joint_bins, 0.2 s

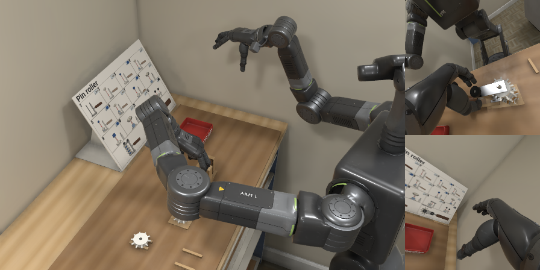R joints 67 13 -17 100 14 -102 18, 597 -183 331, 38 0 -92, 92 0 38, 96, tips 15 -12 123, 21 106 124, 4 106 125, -13 107 122, -28 104 102. L joints 96 30 -91 66 127 -106 -108, 472 174 156, 0 1 -100, 86 51 0, 40, tips 15 -19 124, 23 -74 125, 6 -74 126, -10 -40 66, -21 -39 60. Torso joints 318. Base. Camera -148 914 1100, 47 -61 -64, -78 -62 1

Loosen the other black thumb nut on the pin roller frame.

128 128 128 128 128 128 128 255 128 128 128 128 128 128 128 128 128 128 128 128 128 128 128 128 128 128 129 128 128 128 103 128 126 128 128 130 128 128 130 128 128 128 128 128 128 128 128 128 128 128
